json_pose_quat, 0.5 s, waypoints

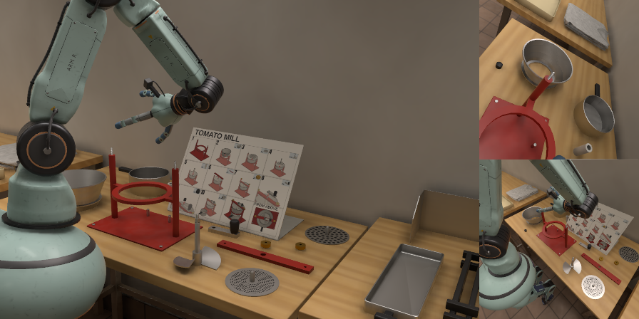R 307 22 349, 6 92 -38, 100 -5 4, 142, tips 0 -82 147, 71 41 147, -71 41 147. Base. Camera -696 -895 616, 83 49 -27, 51 -86 3
{"arm": {"position": [0.307, 0.022, 0.349], "rotation": [0.372, -0.595, -0.581, -0.413], "gripper": 0.142, "thumb": [0.000, -0.082, 0.147], "index": [0.071, 0.041, 0.147], "middle": [-0.071, 0.041, 0.147]}, "base": [0.000, 0.000, 0.000]}

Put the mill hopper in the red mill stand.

{"arm": {"position": [0.321, 0.047, 0.330], "rotation": [0.241, -0.560, -0.698, -0.376], "gripper": 0.110, "thumb": [0.000, -0.065, 0.147], "index": [0.052, 0.030, 0.147], "middle": [-0.052, 0.030, 0.147]}}
